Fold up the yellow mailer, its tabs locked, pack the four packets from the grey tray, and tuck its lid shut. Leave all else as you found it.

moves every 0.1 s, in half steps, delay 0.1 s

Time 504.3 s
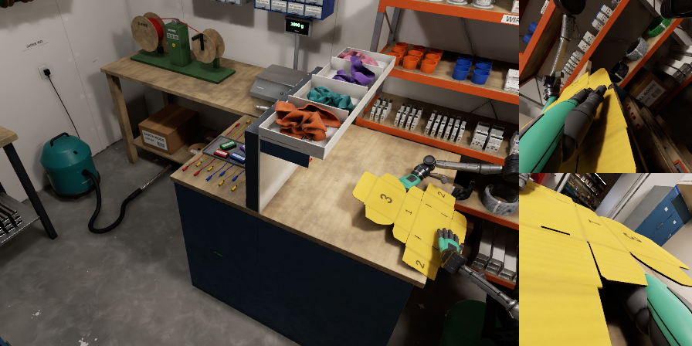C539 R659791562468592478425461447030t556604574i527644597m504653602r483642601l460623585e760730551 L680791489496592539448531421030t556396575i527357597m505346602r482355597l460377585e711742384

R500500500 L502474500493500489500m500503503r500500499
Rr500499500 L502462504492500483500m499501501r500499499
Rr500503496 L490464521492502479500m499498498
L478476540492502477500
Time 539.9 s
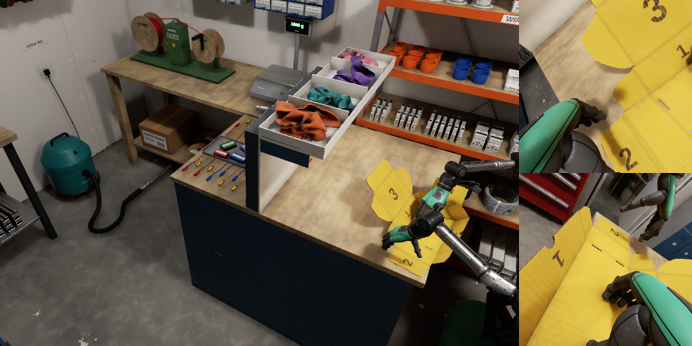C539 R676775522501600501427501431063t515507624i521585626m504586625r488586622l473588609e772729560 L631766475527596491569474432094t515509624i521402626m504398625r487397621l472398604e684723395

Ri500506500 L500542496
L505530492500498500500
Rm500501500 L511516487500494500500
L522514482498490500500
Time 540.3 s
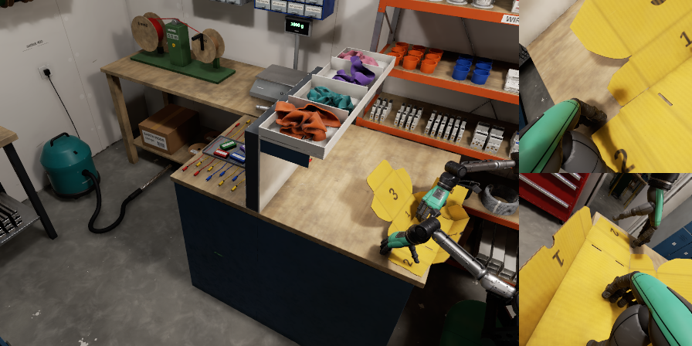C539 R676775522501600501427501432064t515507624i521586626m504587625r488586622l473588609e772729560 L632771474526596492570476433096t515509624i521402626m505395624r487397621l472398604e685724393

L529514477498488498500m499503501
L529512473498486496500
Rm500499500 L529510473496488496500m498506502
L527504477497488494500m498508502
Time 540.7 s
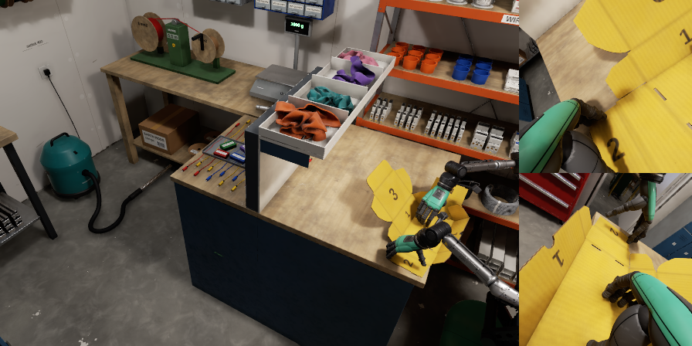C539 R676775522501600501427501431064t515507624i522586626m504588625r488586622l473588609e772729560 L637771470524597495576478439096t515509624i521402626m505392624r487396621l472398604e689724386

L518490484497492494500m498510502
Ri499505499 L509476491499494494500m499510502
Rm499498500 L513462495510496497500m500509502
L523458490525498497500
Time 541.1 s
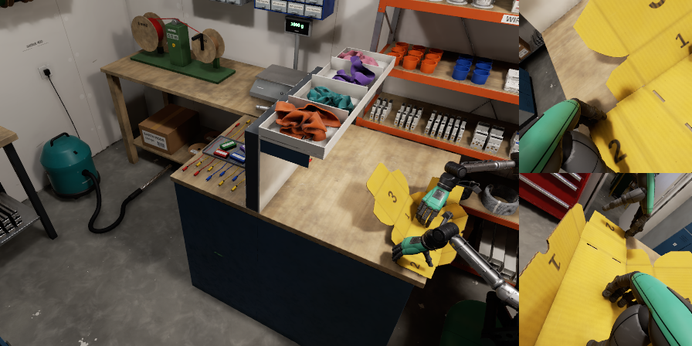C539 R676775521501600501427501431065t515507624i521588625m505587625r488586622l473588609e772729560 L640766468527596499579477443095t515509624i521402626m502397626r487397621l472398604e690723381

Ri499502500m499498501 L545464479541500496500m501507501
Ri499501500 L557470472553500498500m501500499e556436389
L551480477546500499500m501496499e546422406
Ri499500500 L536486486534498498500m501495499
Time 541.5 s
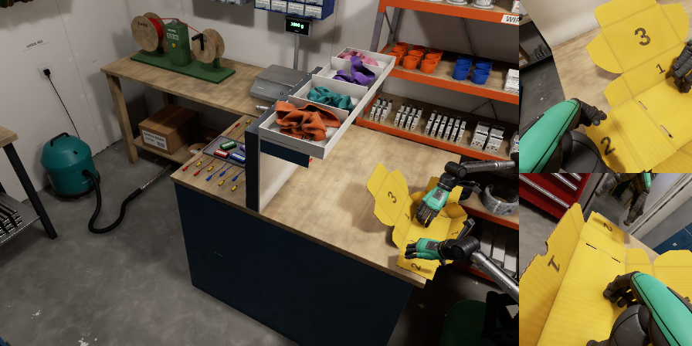C539 R676775521501600501427501431065t515507624i521589625m504587625r488586622l473588609e772729560 L650760464528593526579494439092t515509624i521402626m504402626r487397621l472398604e698716366

Ri500499501 L527490491528498497500
Rm499498501 L529492491526500497500e518440466
Ri500498501 L531492491526502499500e521456472
Rm499498501 L533504490528500497500
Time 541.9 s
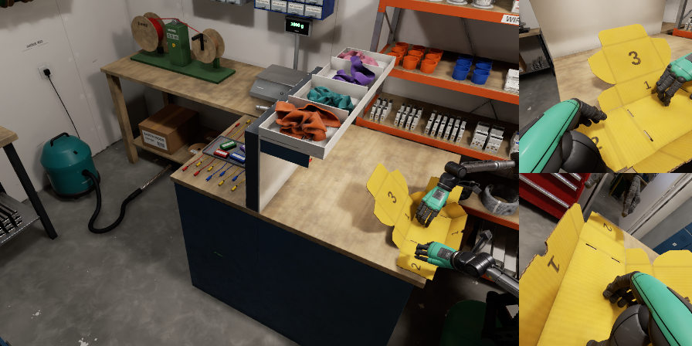C539 R676775521501600501427501431065t515507624i520588626m504586625r488586622l473588609e772729560 L657757462528584547579508439094t515509624i521402626m504398625r487397621l472398604e704699354

L534520486530500497500
Ri500497500m500498501 L524530486522498498500e564562489
L511532493
Ri501497500 L502522500
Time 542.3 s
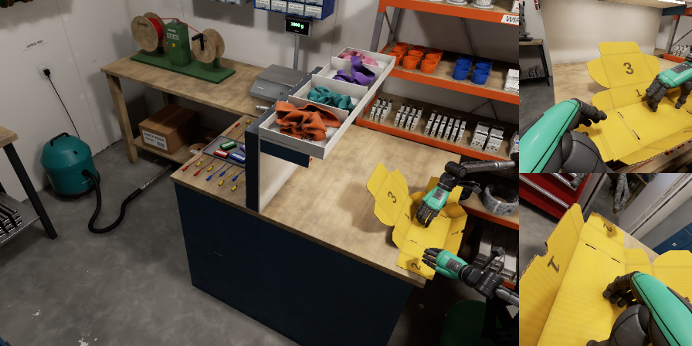C539 R676775521501600501427501431065t515507624i520588626m504586625r488586622l473588609e772729560 L662762460529575560580516442094t515509624i521402626m504398625r487397621l472398604e715708351

Ri501496500
hold
hold
L495504508500502500500
Ri500497500 L494508517500504500500
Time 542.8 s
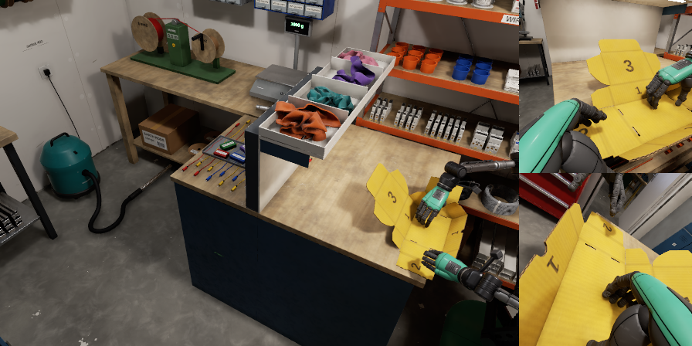C539 R676775521500600501427501431064t515507624i521587626m504586625r488586622l473588609e771729560 L662763460529575559579516441094t515509624i521402626m504398625r487397621l472398604e714709352

L503516532500504500500
Ri500497500 L513520546
Ri500497500 L506516553498500498500
Rm500499501 L494506554497500494500
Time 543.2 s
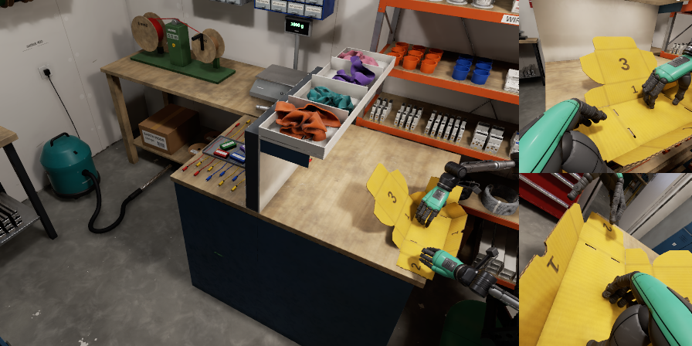C539 R676775521501600501427501431063t515507624i521586625m504585625r488586622l473588609e772729560 L663766466530575559578516439094t515509624i521402626m504398625r487397621l472398604e711712355

Ri500497500 L476492552493500491500
L462482552491500489500t500499500
L467482561489500487500
L485488569489498487500t501497501
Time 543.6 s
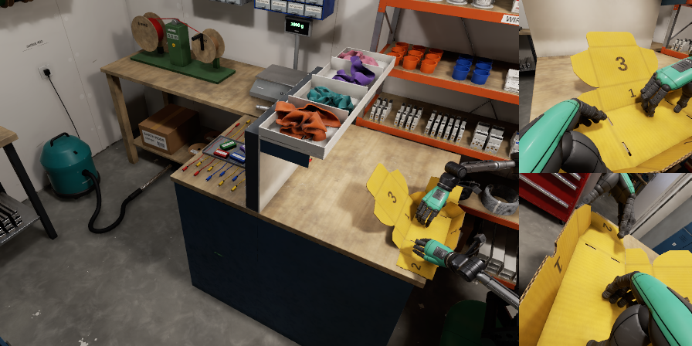C539 R676775521501600501427501431063t515507624i521585625m504585625r488586622l473588609e772729560 L659764479536575555578507438096t514510623i521402626m504398625r487397621l472398604e703723367

Rm499500500 L507496569493498491500
Ri499499500 L524500561496498496500t502497501
L526504535498498498500t503497501
Rm500501501 L513504505
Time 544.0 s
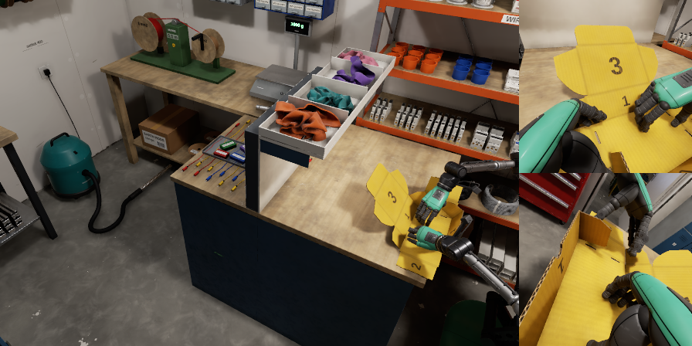C539 R676775521501600501427501431063t515507624i521585625m504585625r488586622l473588609e772729560 L661763492541575551579499438094t513509624i521402626m504398625r487397621l472398604e700729377

Ri500499500 L479502470498500500500t504498501
L446496442496500502500
L423494427487500505500t501500500
L417494429477502508500t499501500
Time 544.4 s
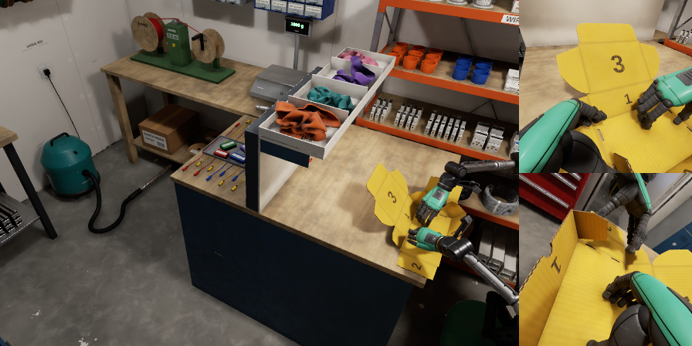C539 R676775521501600501427501431063t515507624i521585625m504586625r488586622l473588609e772729560 L655763484540577549579498439092t517507625i521402626m504398625r487397621l472398604e698724372

L414496438467502510500
Ri500500501 L416504455464502512500t498501500
Rm500501501 L425514486473502509500
L440522514483500506500
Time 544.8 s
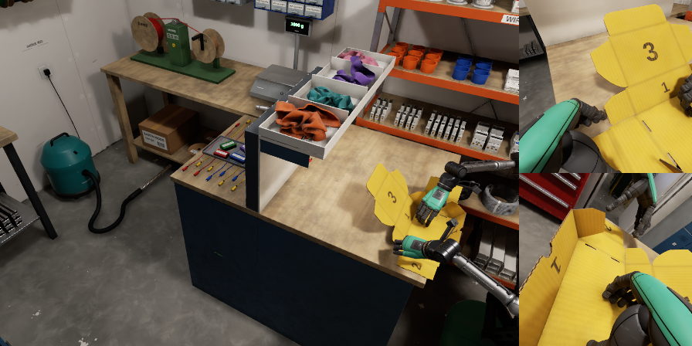C539 R676775521501600501427501431063t515507624i521585625m504586625r488586622l473588609e772729560 L637764471535589530578490439093t515508624i521402626m504398625r487397621l472398604e691721377

L466522539t500501500
L489520549
Ri500501500 L511516551
L525510547
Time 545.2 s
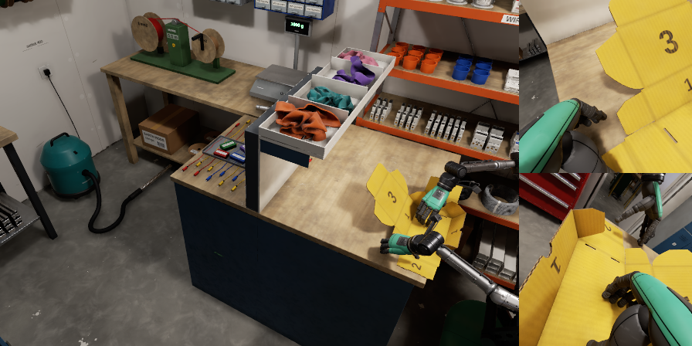C539 R676775521501600501427501431063t515507624i521585626m504586626r488586622l473588609e772729560 L631768479533591525579488439094t515509624i521402626m504398625r487397621l472398604e688725387

R502514502m500501500 L533500532
L537492514504500500500
L541488494514500500500
L550486487525500497500i502497499
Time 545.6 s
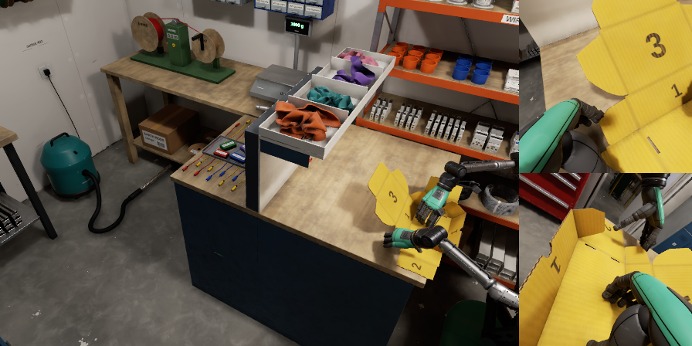C539 R676775521501600501427501431063t515507624i521585626m504586625r488586622l473588609e772729560 L637768484532591527579490440095t515509624i519400626m504398625r487397621l472398604e689726387

L555486492531500491500
Rm500502500 L558486506534500486500
Ri499502499 L554494524526500487500i502496499e522506478
L550502538517500490500
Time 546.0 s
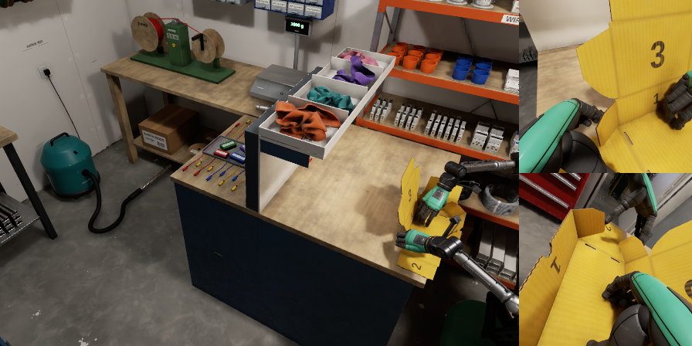C539 R676775521501600501427501432063t515507624i521585625m504586625r488586622l473588609e772729560 L648764484537581545579498439095t515509624i520400626m504398625r487397621l472398604e696726376

Ri500502500m500502501 L547506547509502493500i502496498
L543508551i502500499
L530508543
L519504530i501498499
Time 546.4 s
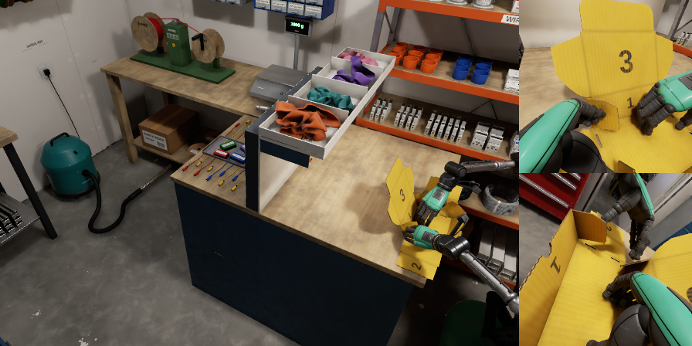C539 R676775521501600501427501431064t515507624i521586625m504586625r488586622l473588609e772729560 L660765494541576551579499439096t514509624i522399626m504398625r487397621l472398604e699731379

L508502515i501496498
L501502506i501495498
Lt502499500i500494497
Li500492497
